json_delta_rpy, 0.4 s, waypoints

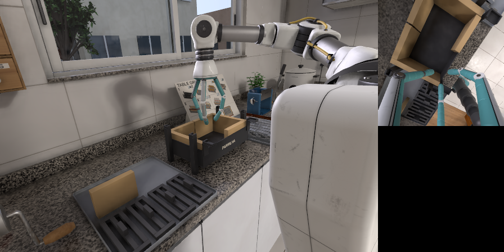R 475 -166 190, -2 -1 -100, -99 -14 2, 42, tips 0 -28 199, 23 14 199, -24 14 199. Base. Camera -32 274 421, 77 -54 -35, -59 -80 -7

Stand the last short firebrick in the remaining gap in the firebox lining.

{"arm": {"position": {"x": 2.6, "y": 168.2, "z": -0.9}, "rotation": {"roll": 0.1, "pitch": -0.4, "yaw": 0.0}, "thumb": {"thumb_x": 0.0, "thumb_y": -0.1, "thumb_z": 0.0}, "index": {"index_x": -0.5, "index_y": -0.4, "index_z": -0.6}, "middle": {"middle_x": 0.4, "middle_y": 0.1, "middle_z": 0.1}}, "base": {"forward": 0.0, "left": 0.1, "turn_left": 0.0}}
